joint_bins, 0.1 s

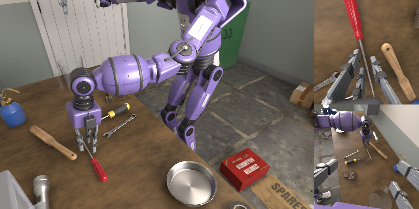R joints 70 65 -15 113 -83 76 -2, 563 -83 401, 35 69 -63, 88 -48 -4, 128. L joints 75 42 -37 48 -123 82 -76, 750 291 40, 16 0 -99, 99 1 16, 21. Torso joints 500. Camera 844 865 612, -46 -65 -60, -82 57 0

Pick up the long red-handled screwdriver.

128 128 128 128 128 128 128 255 127 128 128 127 128 127 128 41 128
